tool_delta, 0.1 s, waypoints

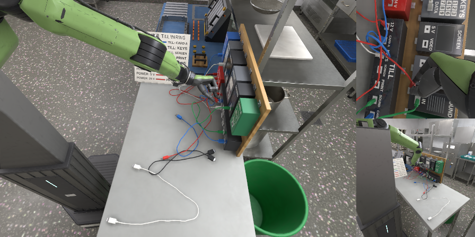R 188 618 600, 57 51 -64, 78 -9 62, 2, tips 13 33 125, 16 55 126, 6 45 63, -10 43 55. Base. Camera 1628, 2 79 61, 100 -2 0

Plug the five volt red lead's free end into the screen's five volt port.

R500501500500500500498t505518495i503485495m500499501r500499500 B500500500
